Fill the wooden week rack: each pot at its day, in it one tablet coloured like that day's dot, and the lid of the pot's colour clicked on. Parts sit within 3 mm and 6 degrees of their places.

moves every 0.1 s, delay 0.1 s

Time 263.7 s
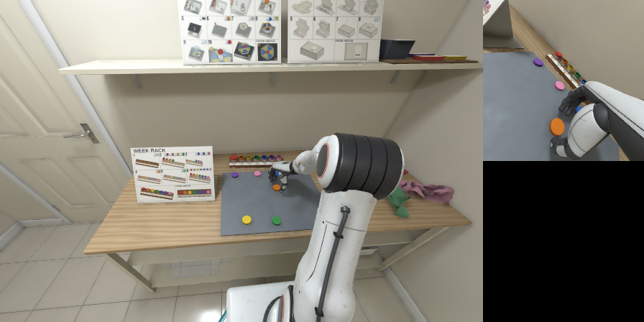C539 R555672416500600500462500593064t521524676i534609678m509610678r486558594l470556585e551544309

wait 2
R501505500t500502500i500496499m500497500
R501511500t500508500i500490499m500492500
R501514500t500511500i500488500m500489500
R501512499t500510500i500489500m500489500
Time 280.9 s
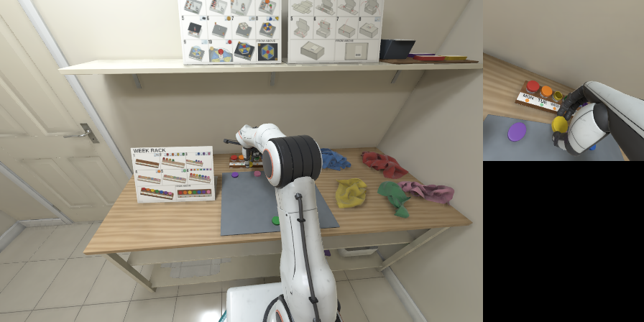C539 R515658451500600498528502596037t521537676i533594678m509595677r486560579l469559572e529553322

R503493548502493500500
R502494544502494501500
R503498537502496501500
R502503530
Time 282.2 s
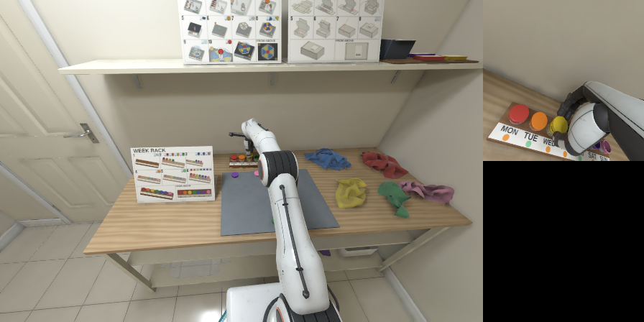C539 R517663479501600500517500599037t521537676i533594678m509595677r486560579l469559572e529578344

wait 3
Rt499506499i500496499m499497500
hold
R501498498
hold
hold
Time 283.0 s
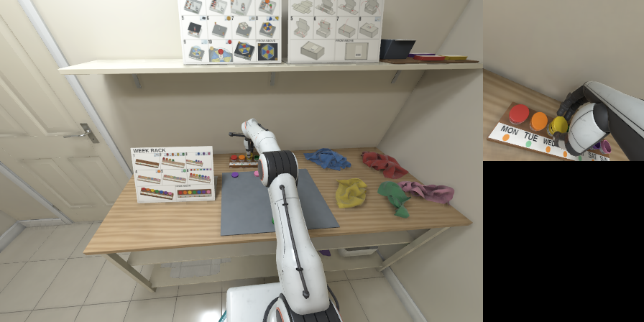C539 R517663479501600500517500599036t520537676i534594678m508595678r486560579l469559572e529577344

R500500499
hold
R500500500
R501501501t501507499m500496499
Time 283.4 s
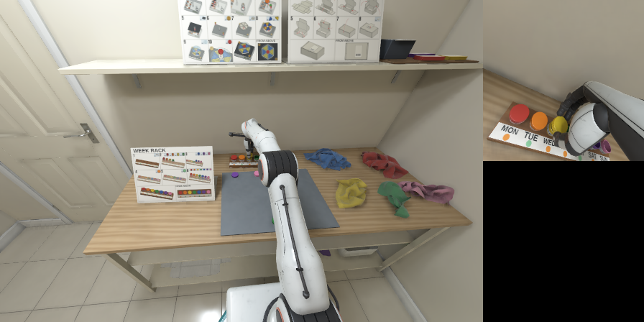C539 R517663479500600500517500599037t520536676i534594678m508595678r486560579l469559572e529577344

R501502500
R501503499
R501503499
R501504499
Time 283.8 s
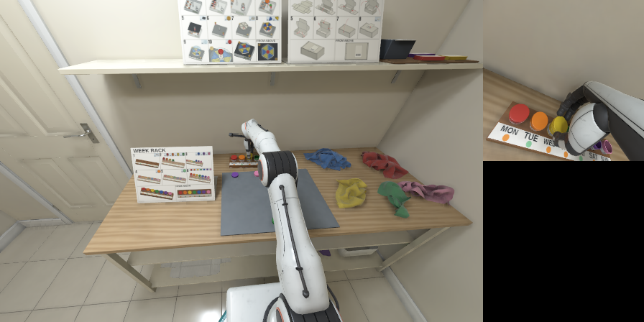C539 R517665479501600500517500599036t520536677i534594678m508595678r486560579l469559572e529578344

R500504499
R500503499
R500503499
R501504499
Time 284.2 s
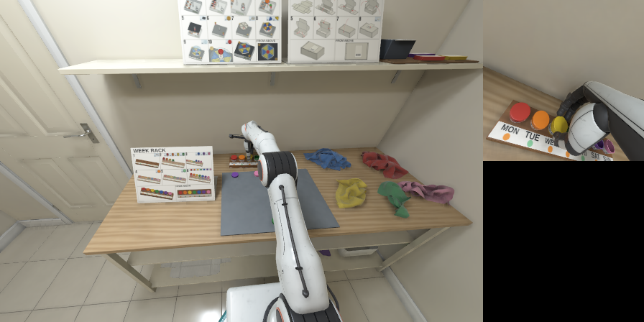C539 R517667479501600500517500599036t520536677i534594678m508595678r486560579l469559572e529579345

R501504499
R501503499
R500502499
hold
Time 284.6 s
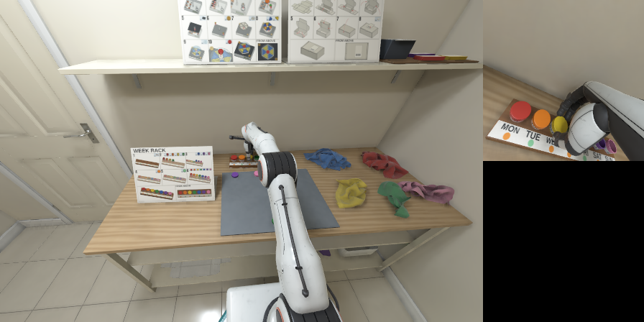C539 R517669479500600500517500599036t520536677i534594678m508595678r486560579l469559572e529579345

hold
R501499499
Rt501505499m500497499
Rt500502500i500499500m500499500
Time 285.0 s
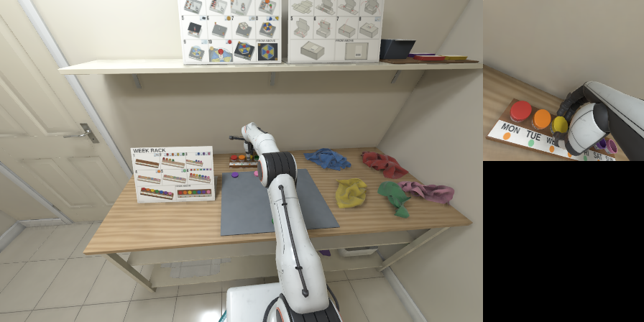C539 R517669479501600500517500599036t520536677i534594678m508595678r486560579l469559572e529579345

R500499499500499501500t500499500i500501500m500501500
R500499499500498501500t500499500i500502500m500502500
R501499499500498500500t500498500i500502500m500502500
Rt500498500i500503500m500503500
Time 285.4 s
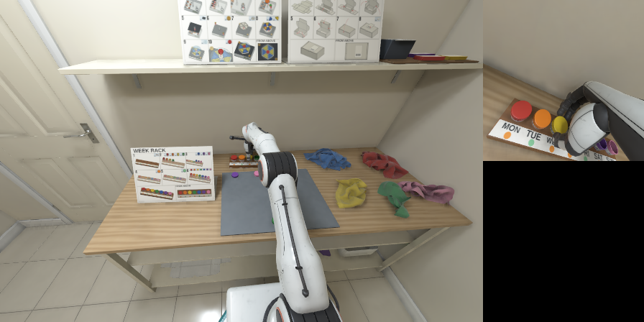C539 R517669479500600500515500599040t520535677i534595678m508596678r486560579l469559572e529579345

R501499499500499500500t500495500i500506500m500506500r500499502l500499502
R500496499t501492500i500510500m500509500r500496504
R500492499t501494500r500498509l500499506
R500487499r500499506l502496506
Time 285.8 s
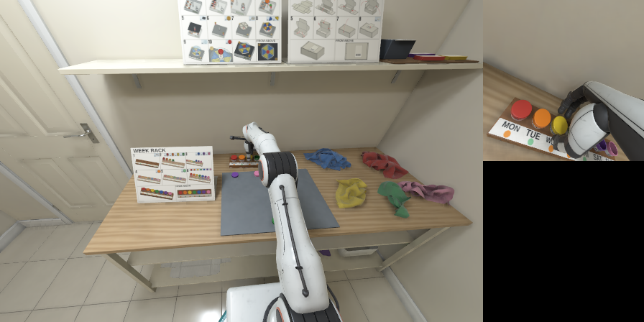C539 R517668479500600500514500599054t521528677i534604678m508604678r486557583l469558574e530579345

R501485498r500500504l501498507
R500488490r500500503l501499505
R499493481m501500500r500500503l500501504
R498498477r500500503l500500503
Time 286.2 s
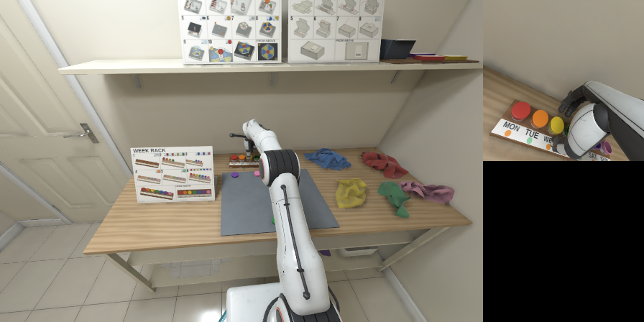C539 R516664477500600500514500599058t521527677i534606678m508606678r486557589l470556582e530576343

R498502479r500500503
R499506487r500500503
R500507495
R501508499l501500500
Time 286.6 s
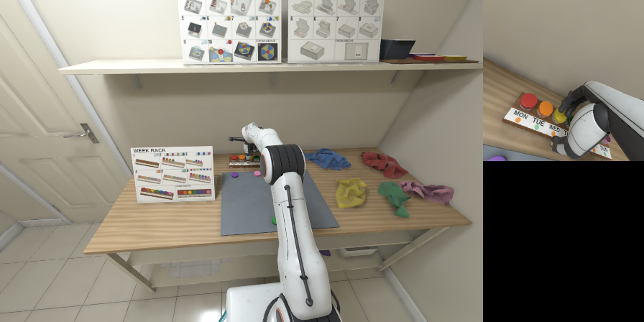C539 R516665470500600500514500599058t521527677i534606678m509606678r486557593l469556584e530568338

R501509499
R501512498
R500515498
R500515497
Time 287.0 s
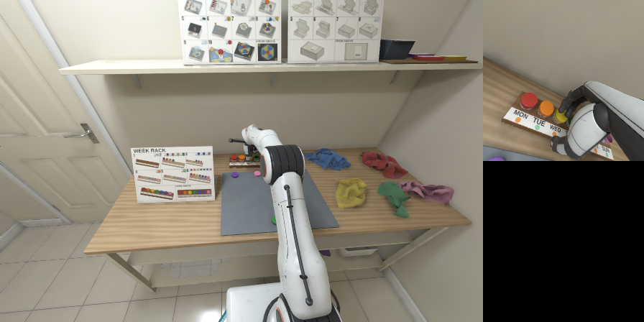C539 R516667471500600502514498599056t521527677i534604678m509604677r486557594l470556584e530569339

Ri500503501m500503501
R501514496m500504502
Ri500504501m500505502
hold
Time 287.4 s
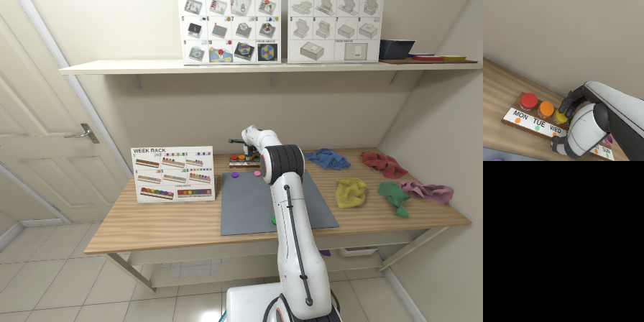C539 R516667471500600503514497599056t521527677i534604677m509604677r486557594l470556584e530569339

Ri500505501m500506502
R501515496m500506503
R501518496m500506503
R501521496496500500500i500506502m500507503
R501521496
